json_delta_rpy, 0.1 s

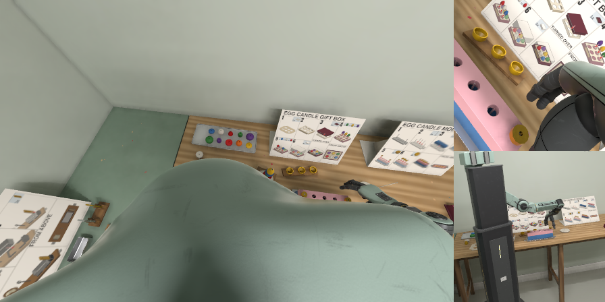R 57 -629 922, 0 0 -100, 100 -2 0, 106, tips 20 -8 148, 30 118 150, 8 116 150, -13 49 80. Base. Camera 90 -15 1684, 43 -10 -90, -23 -97 0

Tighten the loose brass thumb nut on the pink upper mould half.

{"arm": {"position": {"x": 0.0, "y": 0.1, "z": -4.0}, "grip": 0.77, "thumb": {"thumb_x": 0.1, "thumb_y": 3.9, "thumb_z": -0.4}, "index": {"index_x": -0.2, "index_y": -3.0, "index_z": 0.2}, "middle": {"middle_x": 0.0, "middle_y": -3.7, "middle_z": 0.1}}}
